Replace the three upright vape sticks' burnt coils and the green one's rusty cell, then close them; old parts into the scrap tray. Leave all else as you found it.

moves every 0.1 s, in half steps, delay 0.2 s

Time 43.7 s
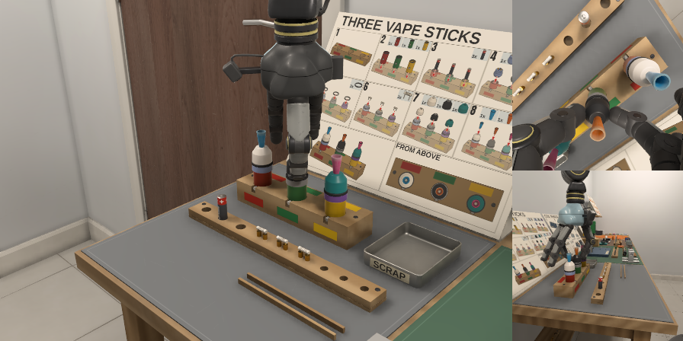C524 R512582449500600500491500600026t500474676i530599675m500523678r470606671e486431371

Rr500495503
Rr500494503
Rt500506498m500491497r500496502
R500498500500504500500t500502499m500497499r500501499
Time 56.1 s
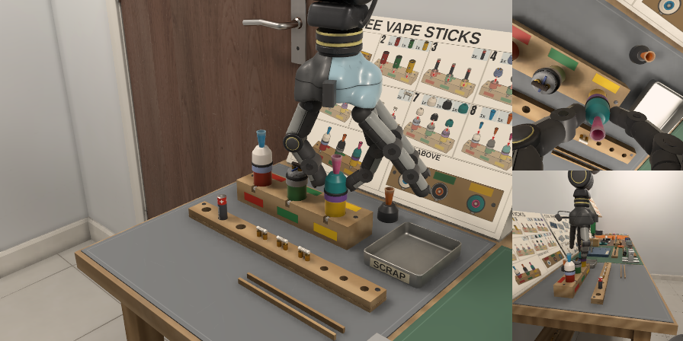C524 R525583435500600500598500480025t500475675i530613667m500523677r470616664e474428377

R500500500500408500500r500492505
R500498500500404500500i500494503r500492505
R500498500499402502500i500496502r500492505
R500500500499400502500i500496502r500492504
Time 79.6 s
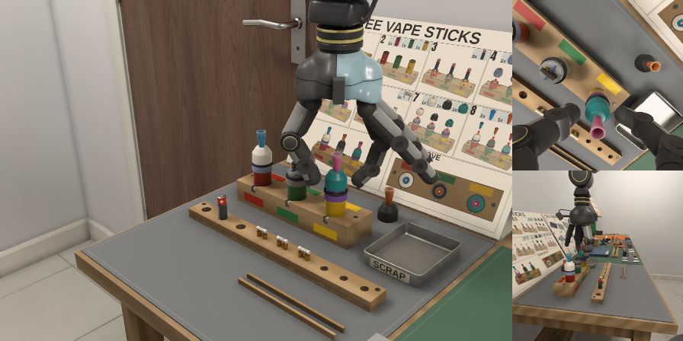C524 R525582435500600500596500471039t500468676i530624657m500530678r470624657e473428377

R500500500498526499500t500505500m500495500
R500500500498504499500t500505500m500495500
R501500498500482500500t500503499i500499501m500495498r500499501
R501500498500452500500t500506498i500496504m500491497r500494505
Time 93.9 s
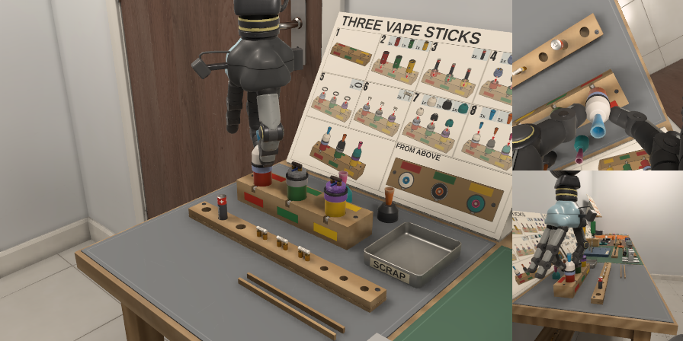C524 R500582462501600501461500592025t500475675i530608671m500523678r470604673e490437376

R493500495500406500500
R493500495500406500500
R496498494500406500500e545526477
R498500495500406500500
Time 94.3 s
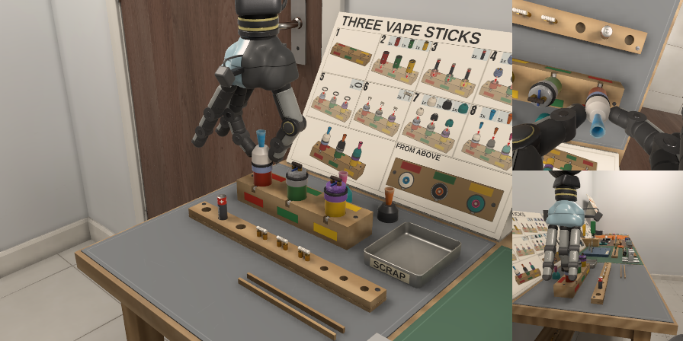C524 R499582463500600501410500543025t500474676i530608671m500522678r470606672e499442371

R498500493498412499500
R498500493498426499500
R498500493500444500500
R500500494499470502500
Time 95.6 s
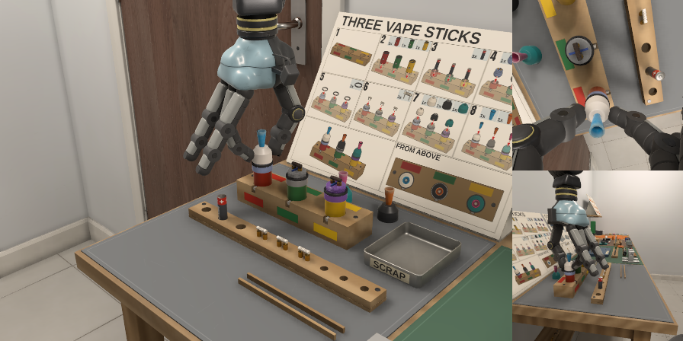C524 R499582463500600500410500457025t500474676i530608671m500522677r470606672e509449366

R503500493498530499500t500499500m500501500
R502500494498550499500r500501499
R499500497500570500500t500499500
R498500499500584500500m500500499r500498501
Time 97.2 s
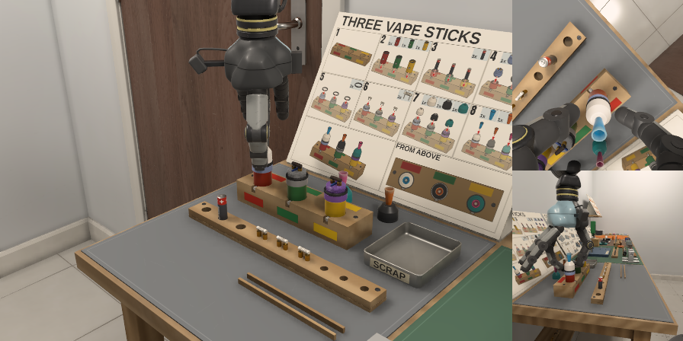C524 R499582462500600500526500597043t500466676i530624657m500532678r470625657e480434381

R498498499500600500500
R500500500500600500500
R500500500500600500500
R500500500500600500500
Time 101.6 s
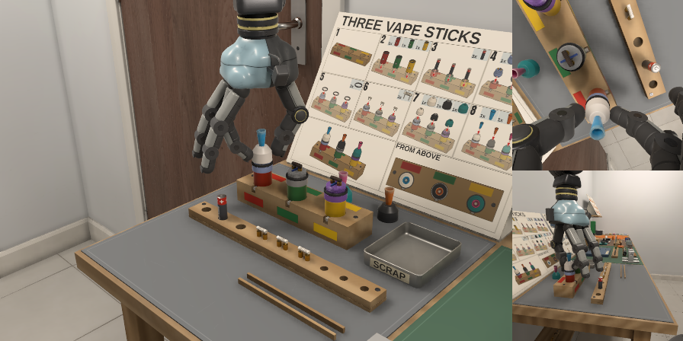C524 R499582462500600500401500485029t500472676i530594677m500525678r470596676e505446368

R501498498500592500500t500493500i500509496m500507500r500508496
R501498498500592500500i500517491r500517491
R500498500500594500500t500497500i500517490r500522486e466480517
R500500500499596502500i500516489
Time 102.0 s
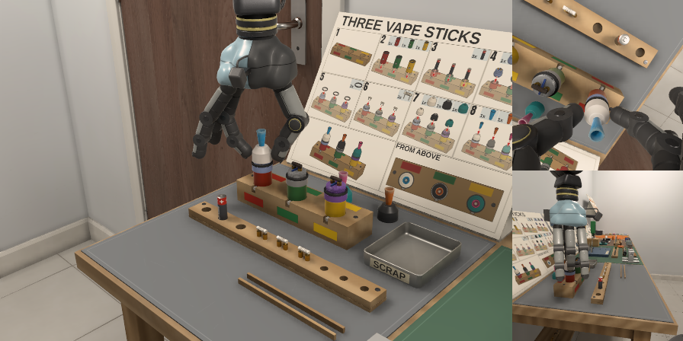C524 R499582462500600500414500551037t500468676i530599675m500528678r470600674e495440373

R503500499499596502500i500515489r500512491
R501500498500596500500i500512491r500508493
R498500499500596500500
R498498499500596500500r500502498
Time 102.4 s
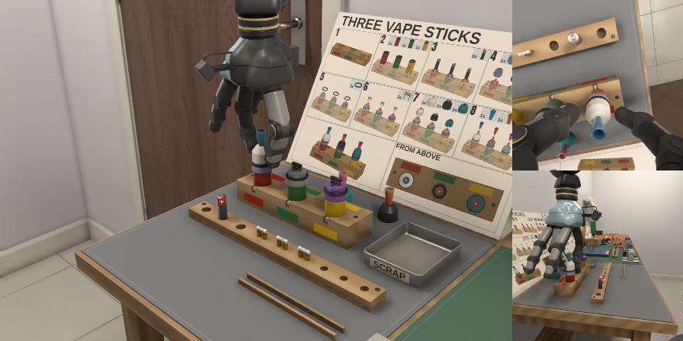C524 R499582462500600500471500596042t500466676i530620661m500531678r470621660e487436377

R500500500500596500500i500501499r500503497
R500500500500596500500r500503497
R501500498500598500500r500505496
R500500500500598500500r500503497
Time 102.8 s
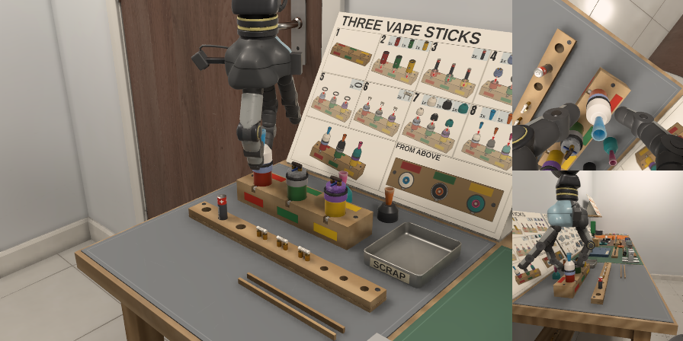C524 R499582462500600500544500590042t500466676i530624658m500531678r470620661e478433382

R500498500500600500500
R500498500500600500500r500505496e460494519
R500500500498600499500i500502498r500503497
R501500498498596499500t500503500m500498500r500505495
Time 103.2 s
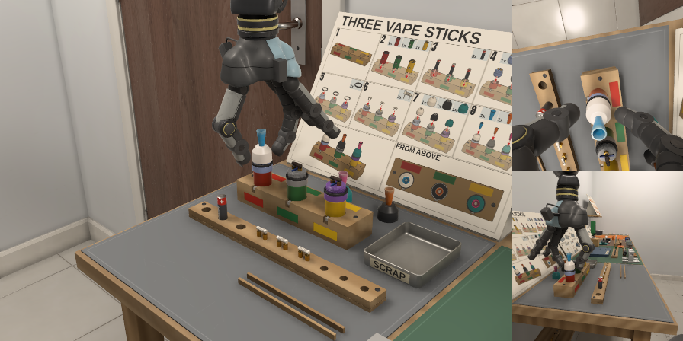C524 R499582462499600500594500534042t500466676i530623658m500531678r470619662e469431386

R498500499501582498500t500506500m500495500
R501498498501562498500i500502498
R500500500500540500500t500505500i500502498m500495500
R500500500500518500500t500505500m500495500
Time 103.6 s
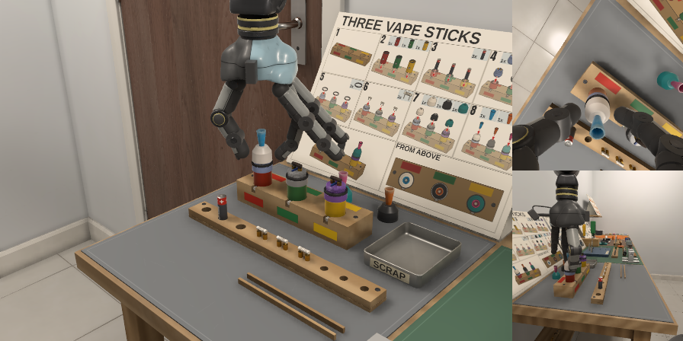C524 R499582462500600500595500468036t500469676i530623659m500529678r470619662e461431390

R500500500500498500500t500505500m500495500
R500500500500478500500t500502499i500502498m500497499
R500500500500454500500t500505498i500499500m500492497r500503498
R500500500500432500500t500508497i500495504m500487495r500498501
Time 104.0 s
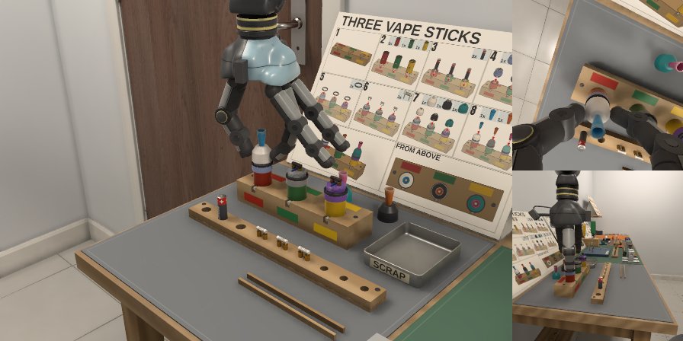C524 R499582462500600500591500460028t500473676i530622659m500525678r470619662e461431391

R500500500500414500500i500493506r500494504e540502479
R500500500500402500500t500508498i500494505m500487496r500492506
R500498500500398500500i500495503r500492505
R500498500500400500500i500496503r500492505
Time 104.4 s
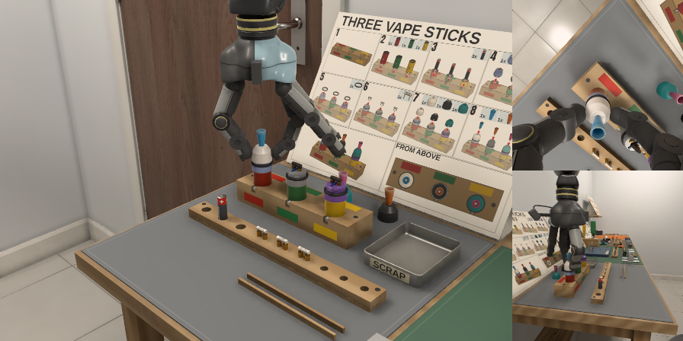C524 R499582462500600500599500514026t500474675i530614666m500524677r470615664e468431387

R500498500500400500500i500498501r500492505
R497500501500400500500i500501499r500492505
R497500501500402500500r500492505
R497500501499404502500i500497502r500492504
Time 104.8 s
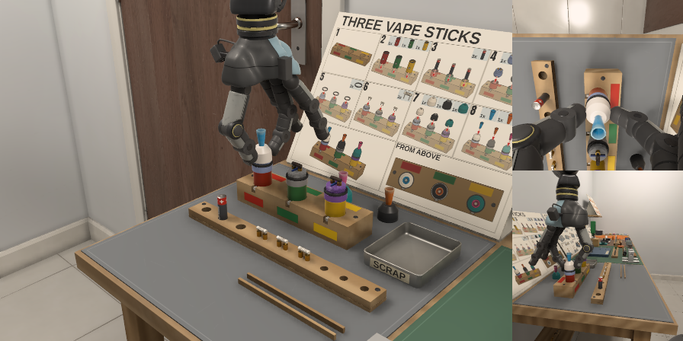C524 R499582462501600500561500579026t500475676i530608670m500524678r470606670e477433382

R498500499499404502500i500495503e550516476
R498500499500404500500
R496500499500404500500i500498501r500497501
R496500499500404500500i500498501
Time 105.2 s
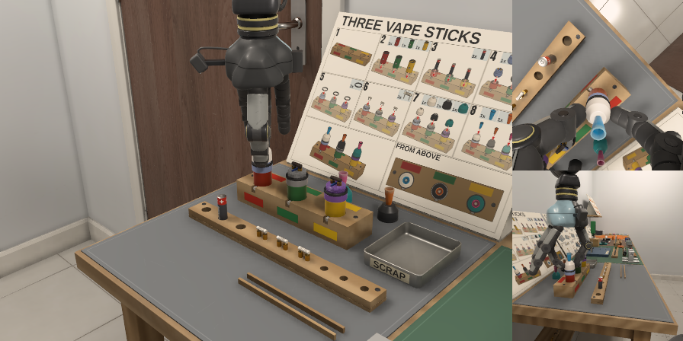C524 R499582462500600500491500600026t500475676i530605672m500524678r470597675e486436377

R498500499499404502500
R496500499499404502500
R496500499500406500500t500508497i500498501e547524478
R496500499500408500500
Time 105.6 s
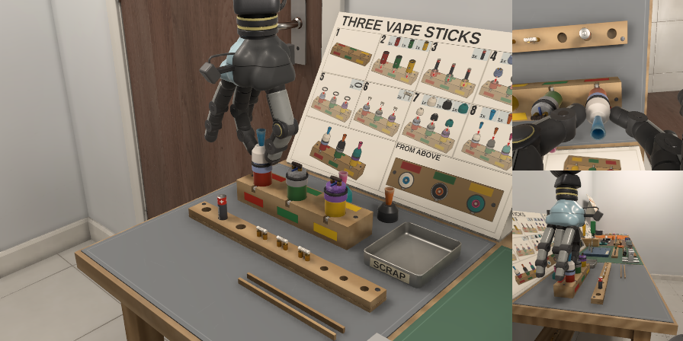C524 R499582462500600500426500567026t500474676i530602673m500524678r470595676e496440373

R498500499500408500500
R498500499500408500500t500509497i500498501
R499500497500416500500
R499500497500430500500
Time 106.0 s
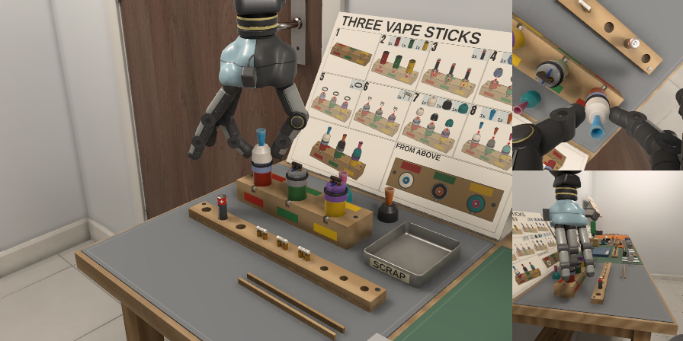C524 R499582462500600500400500502026t500474676i530601674m500523678r470595676e505445368

R498500499500452500500
R498500499500478500500
hold
hold
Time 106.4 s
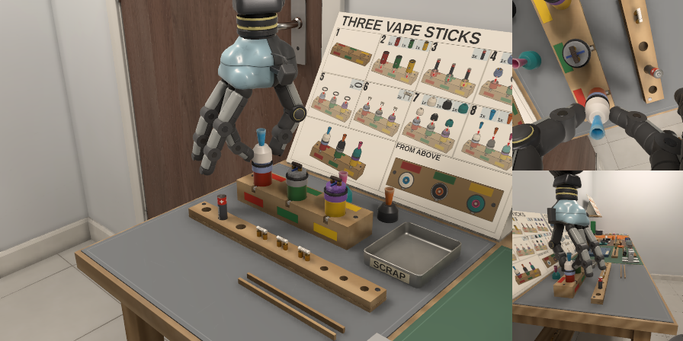C524 R499582462500600500409500458026t500474676i530600675m500523678r470595676e509449367

R501500498500506500500t500507498i500499500m500491497
R501500498500512500500t500503499m500496499
R499500497500528500500t500499500i500501500m500501500
R499500497500548500500i500501500e484488507
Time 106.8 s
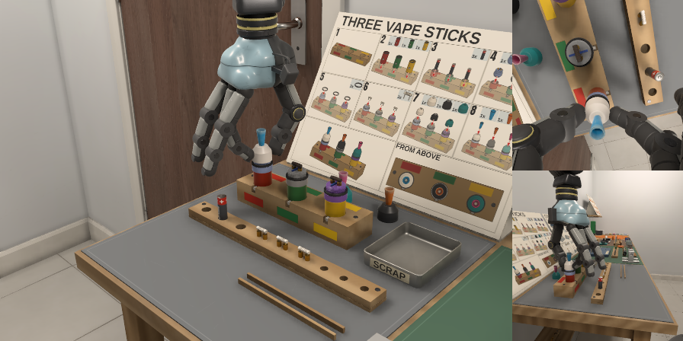C524 R499582462500600500408500460026t500474676i530599675m500523678r470595676e508448367

R498498499499570502500t500499500m500501500
R501498498499586502500t500499500m500501500
R500498500500592500500t500498500m500503500
R500500500500592500500t500494500i500507496m500506500r500509496
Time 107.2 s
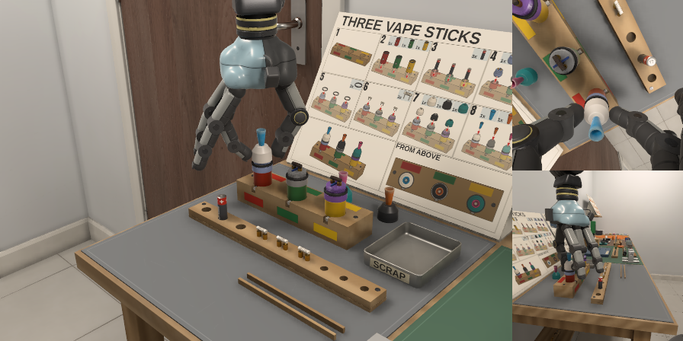C524 R499582462500600500400500501030t500472676i530600675m500525678r470595676e503444369

R501500498500592500500i500513492r500517491
R501498498500594500500t500497500i500514491m500504500r500517490
R498498499500596500500t500499500i500513491r500516489e461482517
R500498500500596500500i500511491r500514489
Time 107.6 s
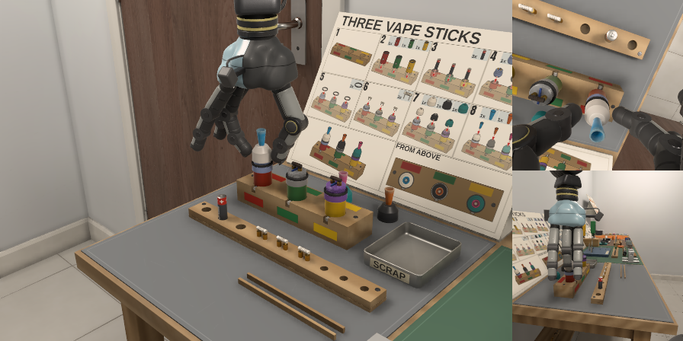C524 R499582462500600500425500566040t500467676i530608670m500530678r470606670e493438374

R503500499499596502500i500509492r500511492
R500498500500596500500i500505496r500507495
R500500500500596500500i500506494
R498500499500594500500
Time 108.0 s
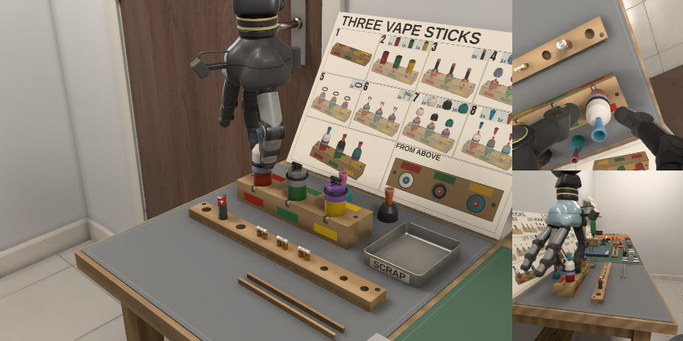C524 R499582462500600500490500599041t500467676i530618663m500531678r470623658e485435378

R501500498500594500500
R501500498500596500500i500503497
R500500500500596500500i500503497
R500498500500598500500i500506495r500500499
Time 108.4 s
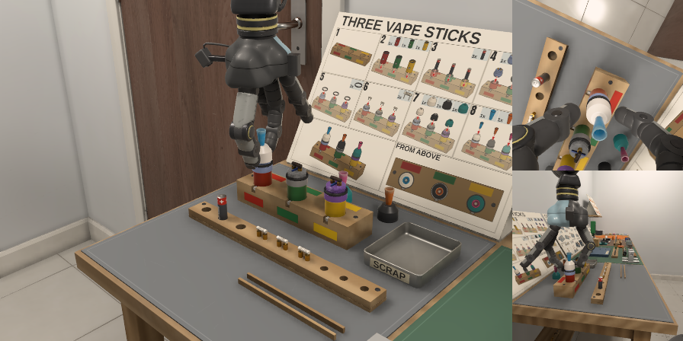C524 R499582462500600500559500581042t500467676i530619662m500531678r470624657e475432383

R500498500500600500500e462494520
R500500500500600500500i500507493r500501499
R500500500500596500500t500503500i500503497m500498500
R498500499500582500500t500505500m500495500
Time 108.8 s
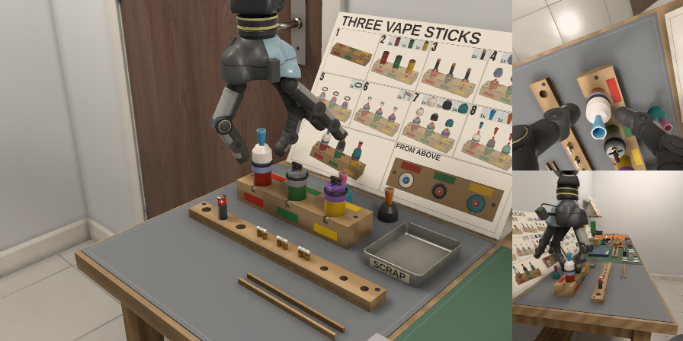C524 R499582462500600500598500518042t500467676i530623659m500531678r470624657e467431387

R500500500500564500500t500505500
R503500499498542499500t500505500m500495500
R500500500498522499500t500505500m500495500
R498500499501500498500t500501500m500495500
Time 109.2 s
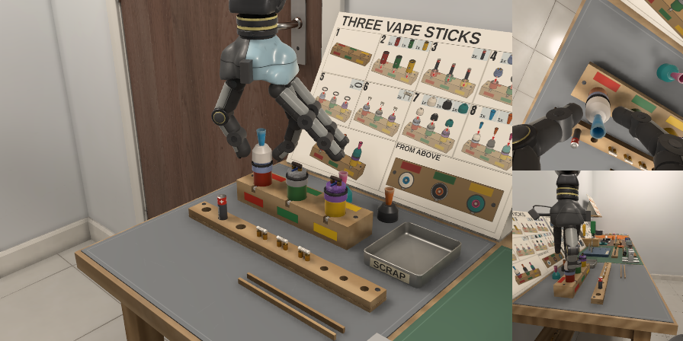C524 R499582462500600500592501461033t500471676i530622660m500527678r470625657e460431391

R501500498501480498500t500502499i500503498m500498499r500499501
R500500500500456500500t500505498i500500499m500493497r500495505
R500500500500434500500t500509497i500495504m500489496r500493506
R500500500500414500500i500492506r500493506
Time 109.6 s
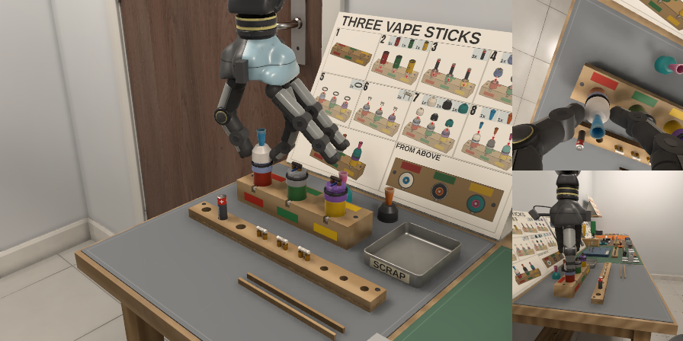C524 R499582462500600500594500466028t500472676i530622659m500524678r470624657e461431390

R500498500500402500500t500508498i500492506m500488497r500492506
R501498503499400502500i500492506r500492506e551506475
R499498502499400502500i500492505r500492506
R499500502500402500500i500492505m500487496r500492505
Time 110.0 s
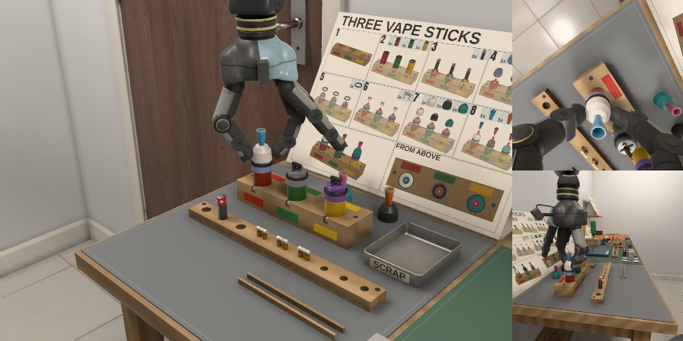C524 R499582462500600500595500532026t500475675i530614665m500524678r470615665e470432385

R497500501500404500500i500492505r500492505
R497500501500404500500i500492505
R497500501499404502500i500492505r500494504
R496500500499404502500i500493504r500495503
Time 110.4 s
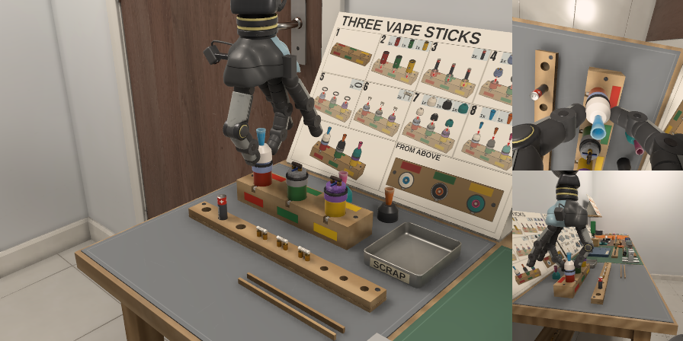C524 R499582462501600500548500588026t500474675i530605671m500524678r470606671e479433381

R496500499500404500500e548514476
R496500499500404500500r500499500
R496500499499404502500
R496500499499404502500r500499500
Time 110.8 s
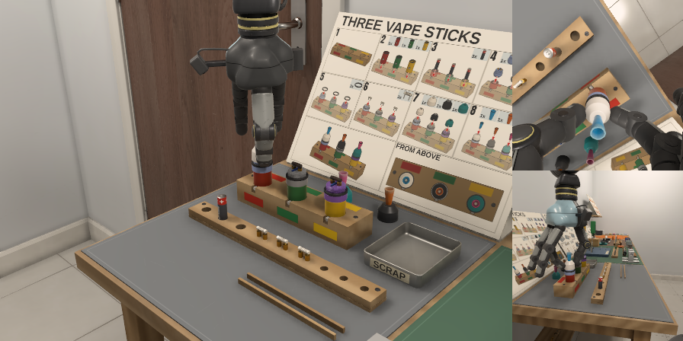C524 R499582462501600500476500597026t500474676i530598676m500524678r470600674e489436376

R496500499500404500500i500499500m500488496r500497501
R496500499500406500500
R497500497500408500500i500499500r500496501
R497500497500408500500
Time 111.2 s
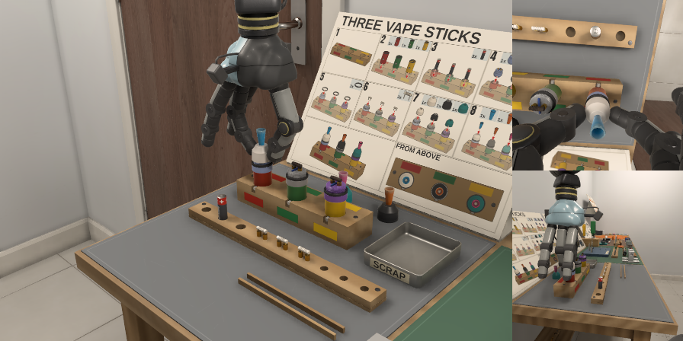C524 R499582463500600500417500556026t500474676i530596676m500523678r470598675e498441372

R497500497500408500500
R499500497498414499500e541532482
R499500497498428499500
R501500498500448500500
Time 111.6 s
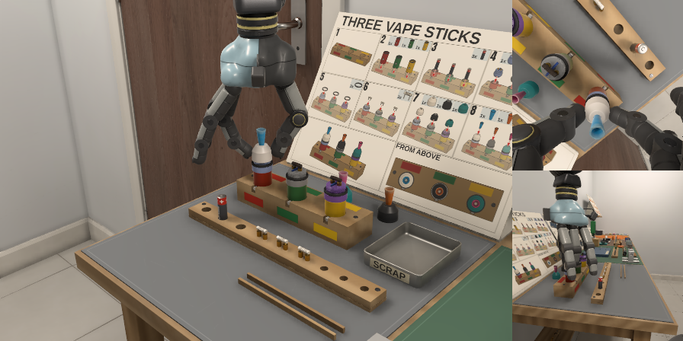C524 R499582463500600500401500489026t500474676i530596676m500523678r470595676e506447368

R499500497500472500500
hold
R501500498
hold
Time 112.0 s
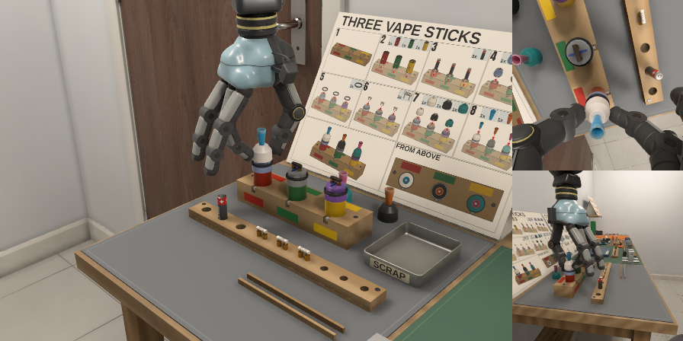C524 R499582462500600500410500457026t500474676i530596676m500523678r470595676e510449366

Rt500505498i500499500m500492497
R501500498500506500500t500501500i500499500m500498500
R501500498500518500500t500499500i500501500m500501500
R501500498500542500500i500501500
R501500496499564502500t500499500m500501500
